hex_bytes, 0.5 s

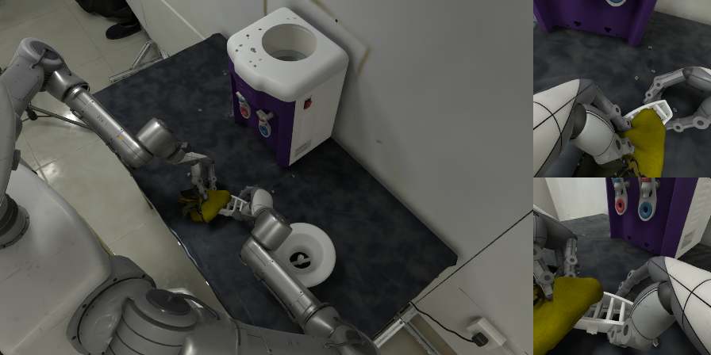R -65 1059 547, -54 82 18, 31 0 95, 40, tips 14 21 134, 25 79 136, 7 76 135, -11 72 131. L -153 1031 577, 27 69 -67, -51 -49 -71, 5, tips 15 -32 135, 26 -52 135, 9 -55 137, -11 -43 127. Base. Camera 1088, 1 85 52, 100 -1 0

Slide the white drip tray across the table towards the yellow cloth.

8067FD801800800800C168008008008008008008008008008008008005CF936740800800800FFF800800800800800800800800800800800800800800800
